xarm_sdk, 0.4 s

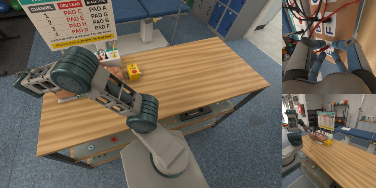R 599 417 941, 60 -1 -80, -56 71 -43, 30, tips 0 -25 157, 24 0 158, 0 24 157, -25 0 157. Base. Head -18 56. Camera 8 141 1526, 53 -17 -83, -31 -95 0
arm.set_servo_cartesian([598.7, 416.8, 941.1, -151.9, 24.8, -129.1])
arm.set_gripper_position(160)
arm.move_thumb(0.0, -24.8, 157.2)
arm.move_index(23.8, 0.0, 157.6)
arm.move_middle(0.0, 24.4, 157.2)
arm.move_ring(-25.0, 0.0, 157.5)
base.move(0.0, 0.0, 0.0)
head.move(-18.1, 55.8)

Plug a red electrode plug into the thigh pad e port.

arm.set_servo_cartesian([604.3, 417.7, 944.2, -154.5, 23.0, -130.1])
arm.set_gripper_position(161)
arm.move_thumb(0.0, -24.5, 157.5)
arm.move_index(24.1, 0.0, 157.7)
arm.move_middle(0.0, 24.7, 157.2)
arm.move_ring(-25.4, 0.0, 157.5)
head.move(-18.0, 55.8)
